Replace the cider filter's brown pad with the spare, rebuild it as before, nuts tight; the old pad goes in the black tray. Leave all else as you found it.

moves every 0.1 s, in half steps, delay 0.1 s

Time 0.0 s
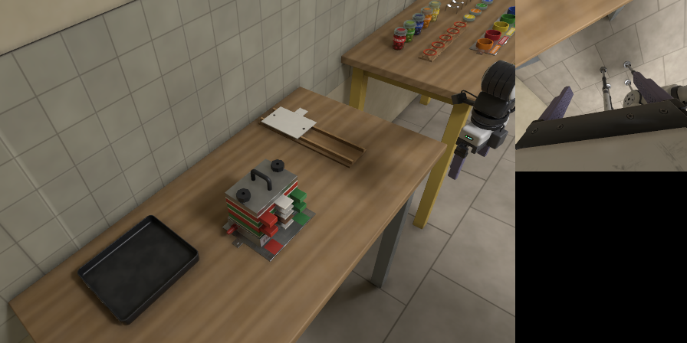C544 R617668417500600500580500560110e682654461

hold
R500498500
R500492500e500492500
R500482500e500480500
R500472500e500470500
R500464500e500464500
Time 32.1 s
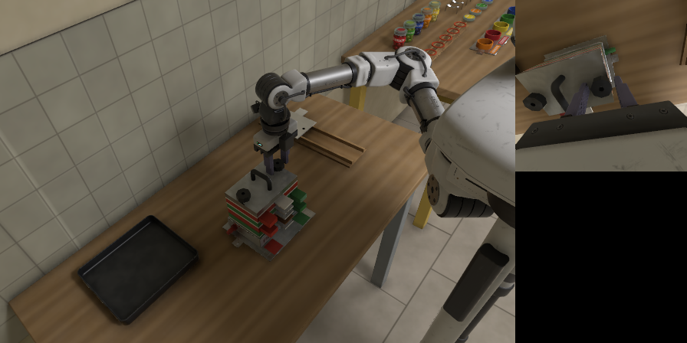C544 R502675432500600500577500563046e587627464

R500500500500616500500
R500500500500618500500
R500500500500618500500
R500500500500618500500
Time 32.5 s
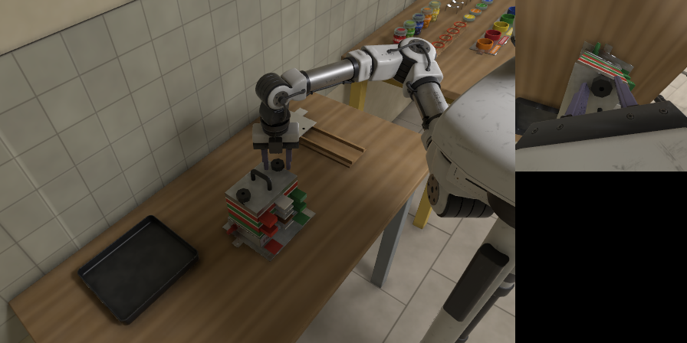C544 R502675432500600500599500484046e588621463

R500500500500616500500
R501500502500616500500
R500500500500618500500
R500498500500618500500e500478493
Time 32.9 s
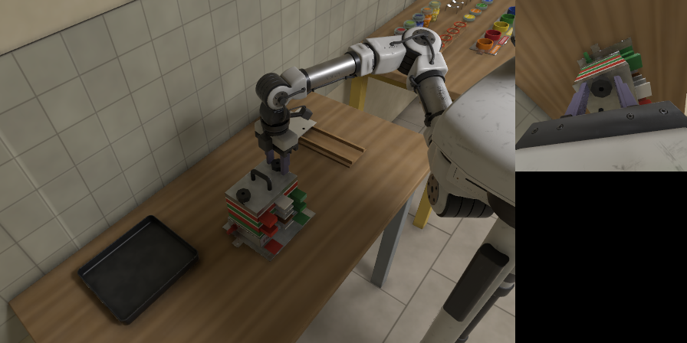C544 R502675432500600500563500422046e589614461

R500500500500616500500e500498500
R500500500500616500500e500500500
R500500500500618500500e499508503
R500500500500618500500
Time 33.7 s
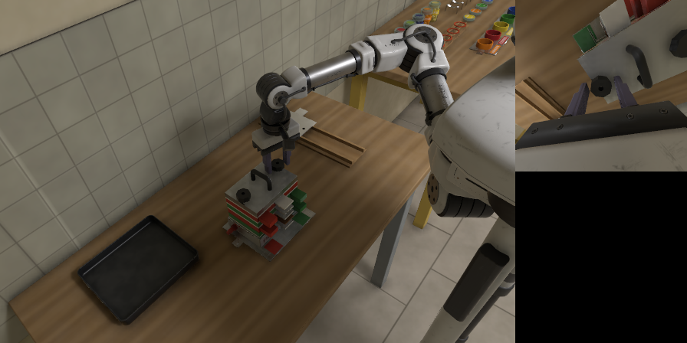C544 R502675432500600500410499456046e589612461

R500500500499616498500e497500499
R500500500500616500500e500500500
R500500500502610499500e498502501
R500500500502570499500
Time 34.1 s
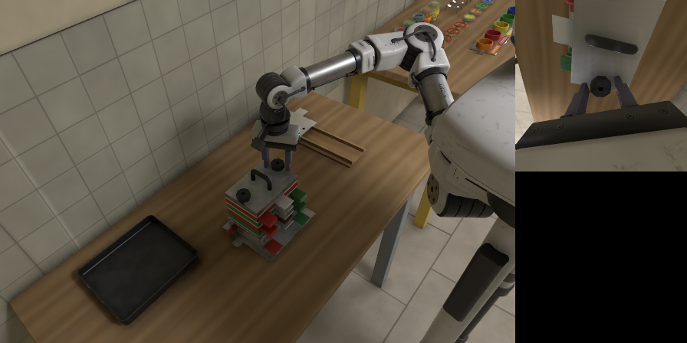C544 R502675432500600500408500538046e589611460

R500500500500528500500
R500500500
hold
R500500500500498500476
hold
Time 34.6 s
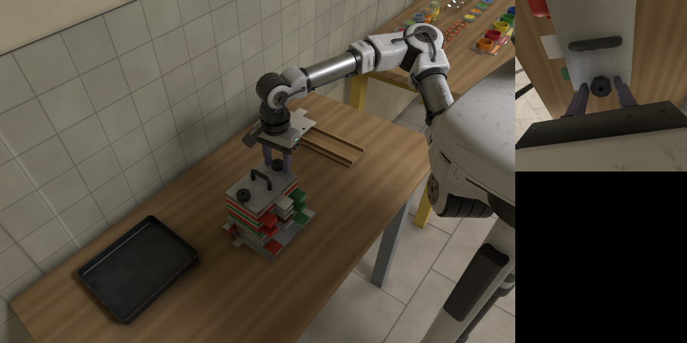C544 R502675432500600500418500557046e589611461

R500500500500500500500
hold
hold
hold
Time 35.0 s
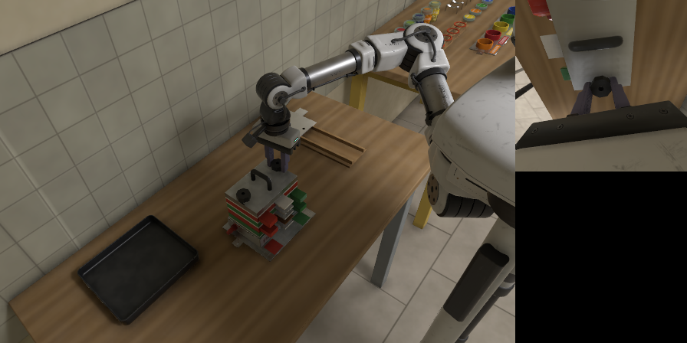C544 R502675432500600500418500557032e589612461

R500500500500492500500
R500500500500452500500
R500500500500410500500
R500500500500388500500e496540512
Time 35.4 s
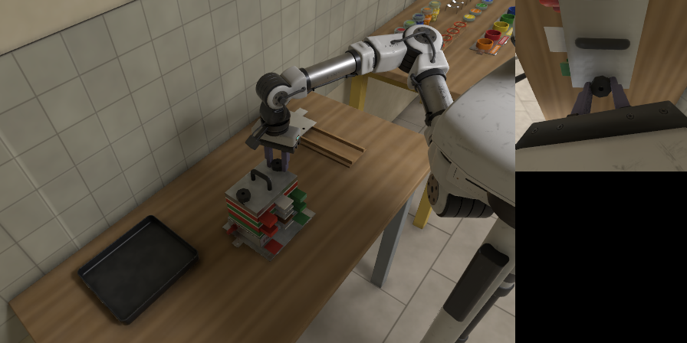C544 R502675432500600500407500537032e589613461

R500500500500384500500
R500500500500382500500
R500500500500382500500
R500500500498382501500
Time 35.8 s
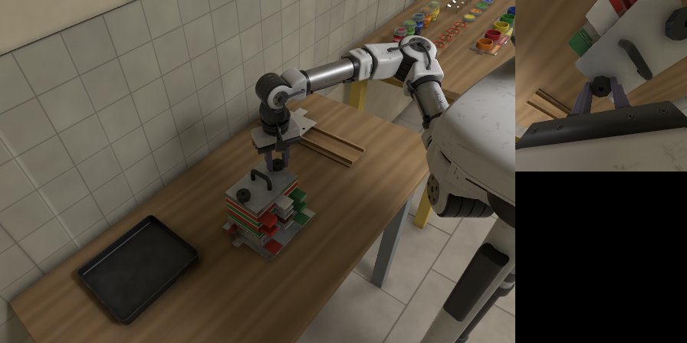C544 R502675432500600500406500465032e588620463

R500500500498384501500
R500500500500384500500e494534506
R500500500498382501500
R500500500498382501500
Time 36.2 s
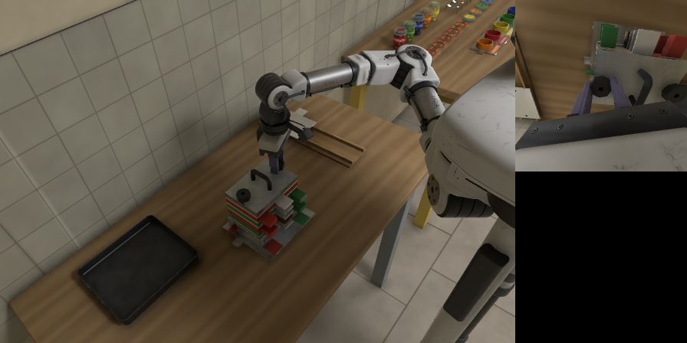C544 R502675432500600500473500404032e587626464

R500500500498382501500
R500500500498382501500e500502500
R500500500498382501500e501488497
R500502500499382498500
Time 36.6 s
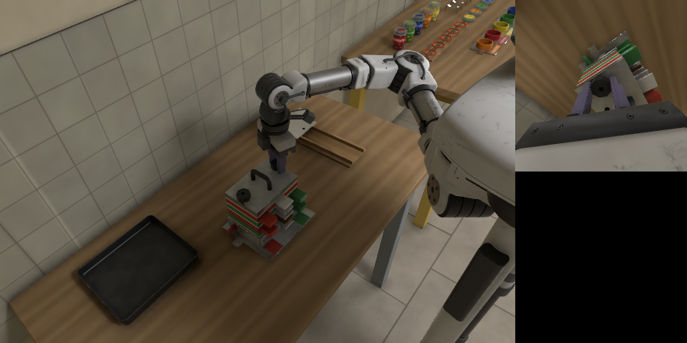C544 R502675432500600500555501417032e586630465

R500502500499382498500
R500502500497382499500e502492499
R500502500499384498500
R500502500499384498500
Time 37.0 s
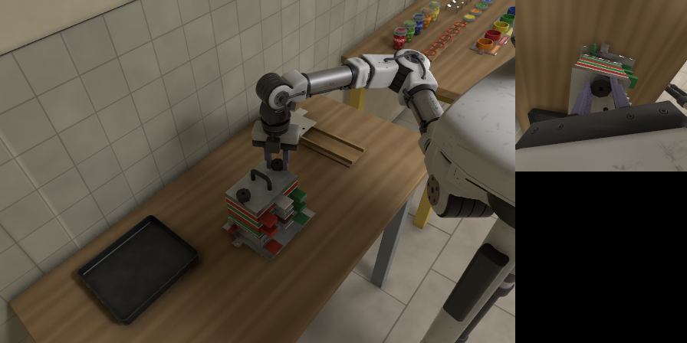C544 R502675432500600500599500486032e586629465

R500502500499382498500
R500502500499382498500e502488499
R498502501499382498500
R498502501499382498500
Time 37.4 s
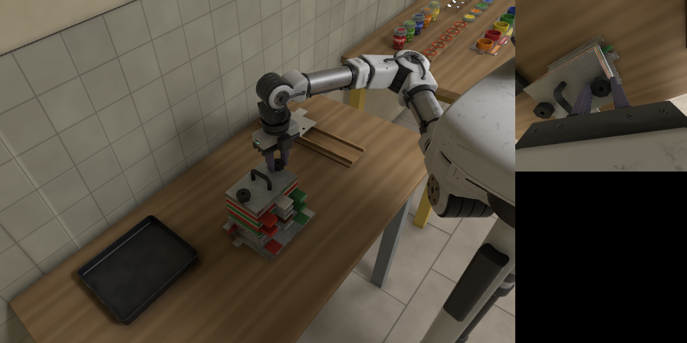C544 R502675432500600500583500556032e586630465

R498502501499382498500
R498502501500382500500
R498502501500390500500
R498502501500430500500
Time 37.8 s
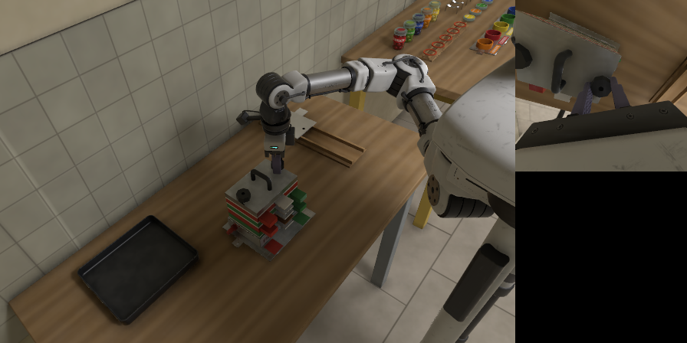C544 R502675432500600500502500600032e586633465

R498502501500472500500
hold
hold
R498502501500502500514
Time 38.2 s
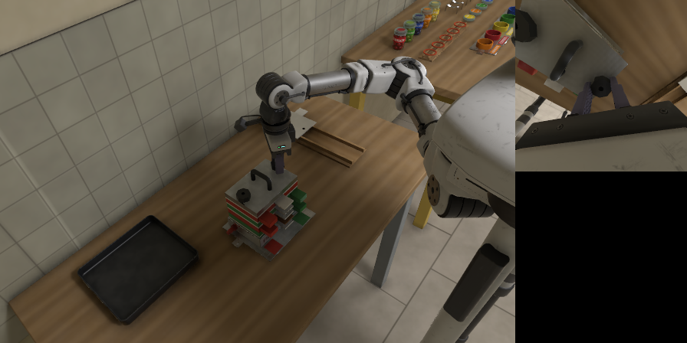C544 R502675432500600500480500598032e585634465

hold
hold
hold
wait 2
R502500499500508500500
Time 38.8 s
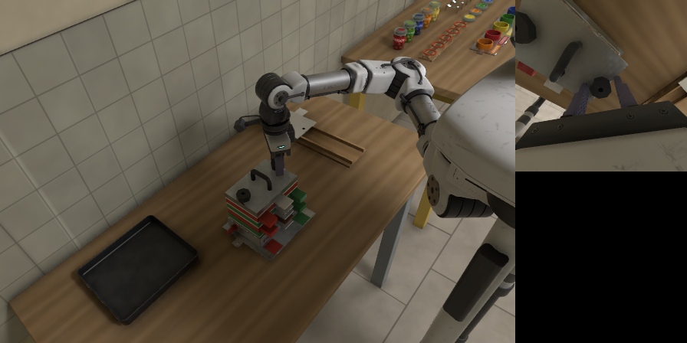C544 R502675432500600500481500598046e585634465

R502500499500548500500
R500500500500590500500
R500500500500612500500
R500500500500616500500
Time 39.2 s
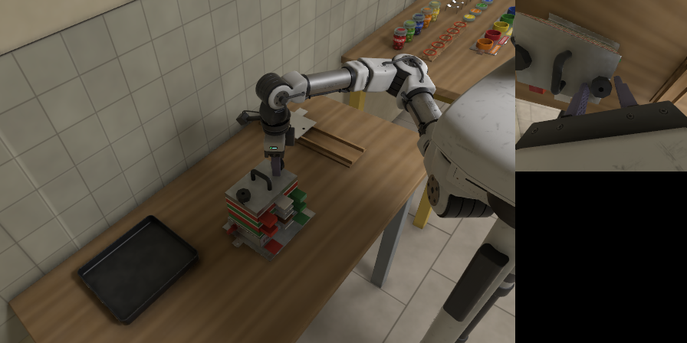C544 R502675432500600500513500599046e586632465

R500500500499618498500
R500500500500618500500
R500498500500616500500
R500500500500616500500
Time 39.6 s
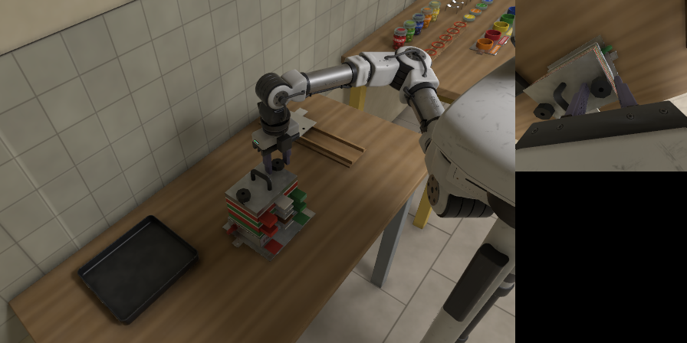C544 R502675432500600500588500547046e587627464

R500500500500618500500
R500500500500618500500
R500500500500616500500
R500500500500616500500
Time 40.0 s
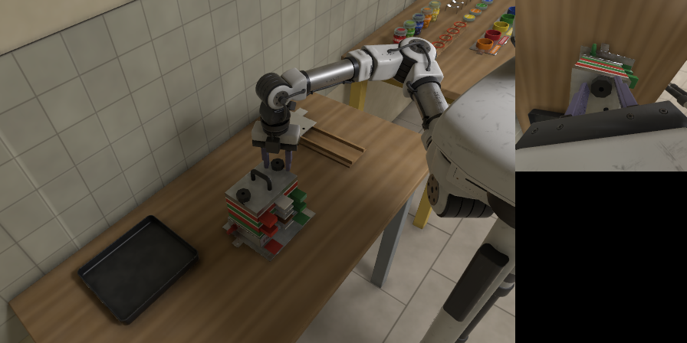C544 R502675432500600500594500465046e588621463

R500500500500618500500
R500500500500618500500
R500500500500616500500
R500500500500616500500e501490497
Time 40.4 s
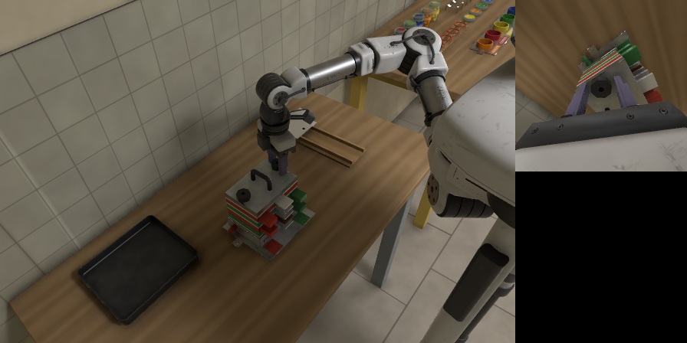C544 R502675432500600500536500407046e589614461

R500500500500618500500e500498500
R500500500500618500500e499496498
R500500500500616500500e497502499
R500500500500616500500
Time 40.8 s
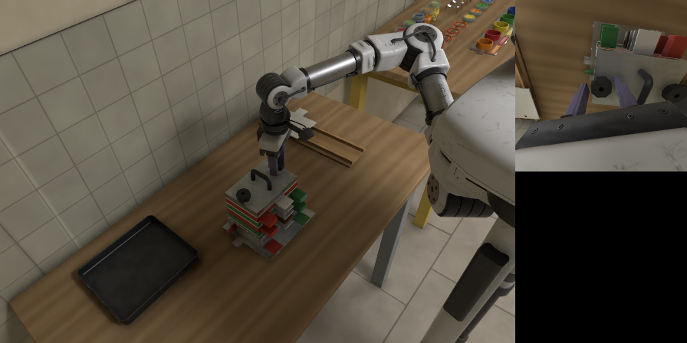C544 R502675432500600500454500411046e589611461

R500500500500618500500e498504501
R500498500500618500500e498504501
R499500498500616500500e496496498
R500500500499616498500e497500499
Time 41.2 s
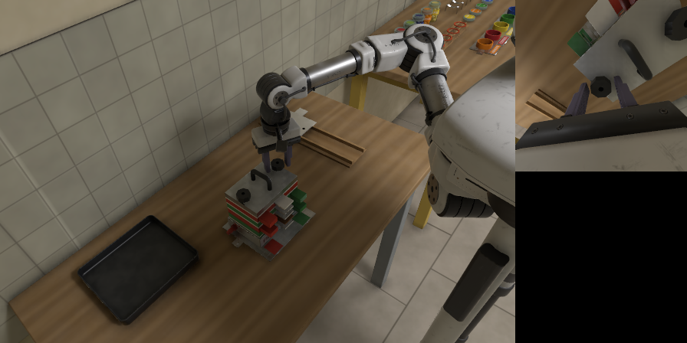C544 R502675432500600500406500465046e589612461

R500500500499618498500e499496498
R498500501500610500500
R500500500502570499500
R502500499500528500500
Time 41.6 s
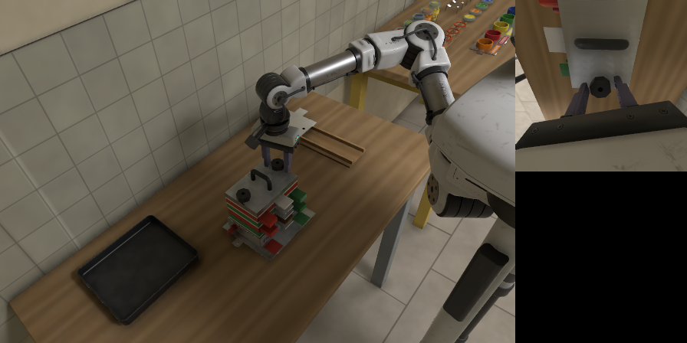C544 R502675432500600500411500546046e589610460

R500500500
R501500502500500500500
R500500500500498500476
hold
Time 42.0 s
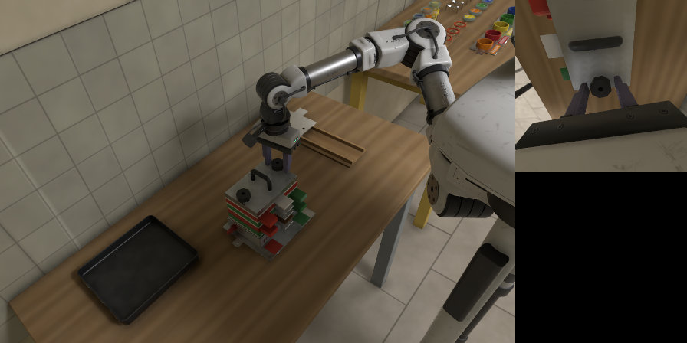C544 R502675432500600500417500556046e589608459

R500500500500500500500
hold
hold
hold
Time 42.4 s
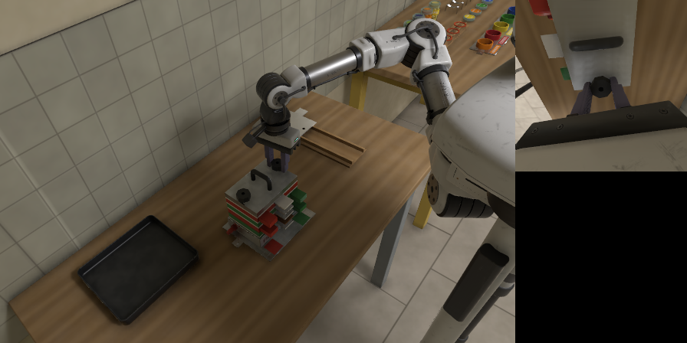C544 R502675432500600500417500556032e589608459

R500500500500492500500
R500500500500450500500
R500500500500406500500e497538514
R500500500500382500500
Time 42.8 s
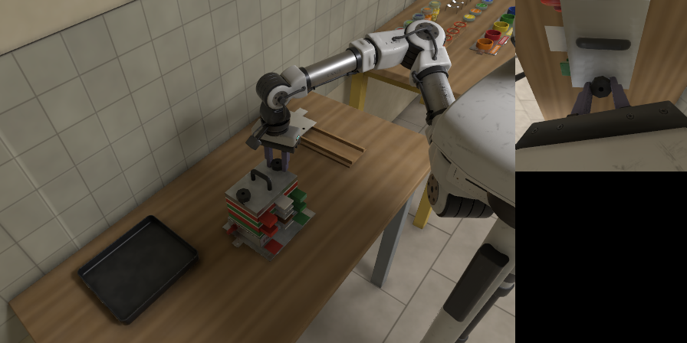C544 R502675432500600500406500535032e589609460

R500500500500378500500
R500500500500376500500
R500500500500376500500
R500500500500376500500
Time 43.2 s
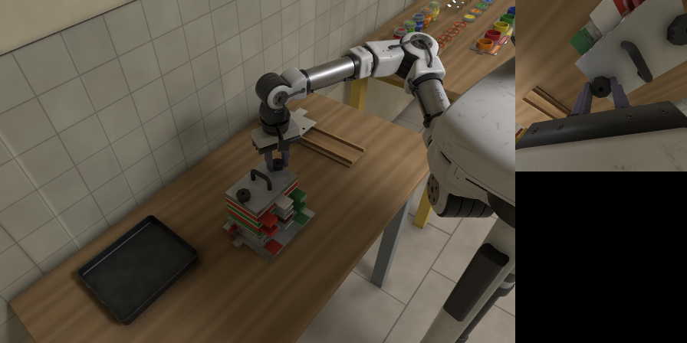C544 R502675432500600500408500460032e588618462

R500500500498378501500
R500500500498378501500e495540508
R500500500500376500500
R500500500498376501500
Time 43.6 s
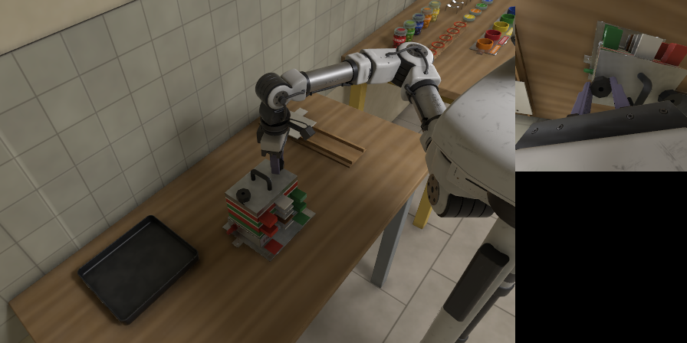C544 R502675432500600500484500401032e587624464

R500502500498378501500
R500502500498378501500
R500502500498376501500e499498498
R500502500497376499500
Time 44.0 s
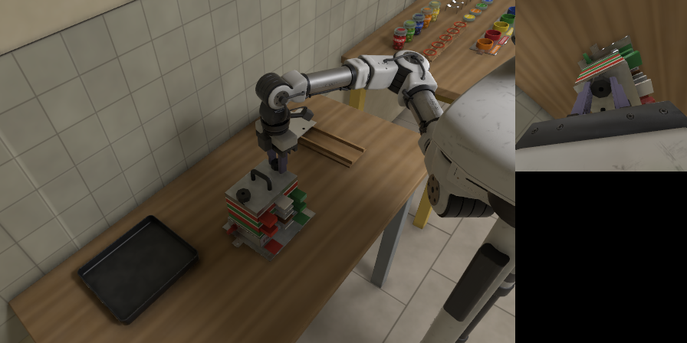C544 R502675432500600500566500425032e586630465

R500502500499376498500
R500502500497376499500e497516502
R500502500497378499500e501484497
R500502500499378498500
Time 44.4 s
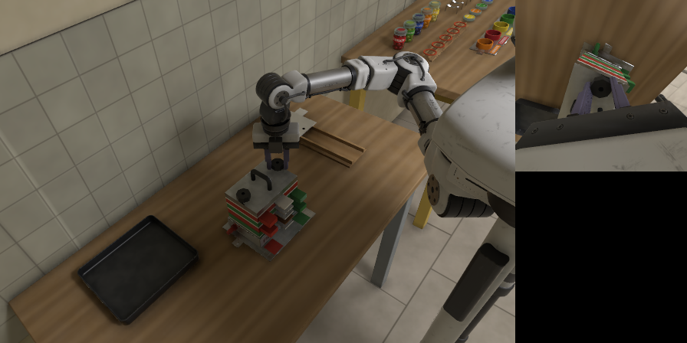C544 R502675432500600500600500504032e586631465

R500502500499376498500
R500502500499376498500e498504501
R500502500500384500500e501484497
R500500500500426500500
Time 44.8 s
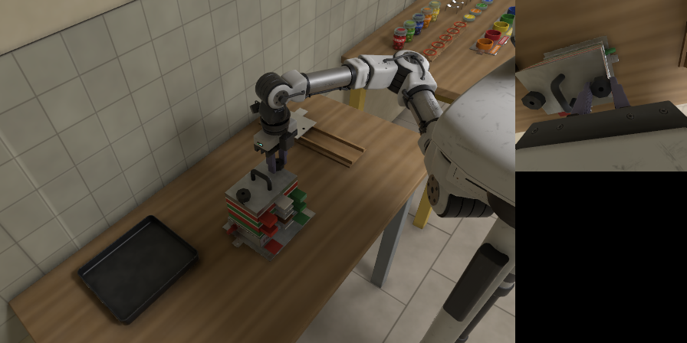C544 R502675432500600500568500573032e586630465

R500496500
R498494501
R500492500500500500500
R500494500
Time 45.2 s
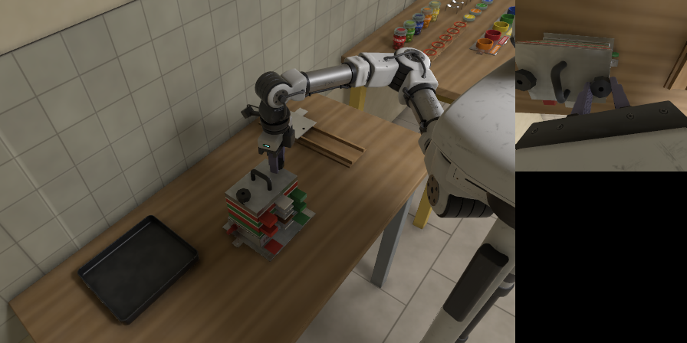C544 R502674432500600500541500591032e586628464

hold
hold
R500486500
R500474500500502500500
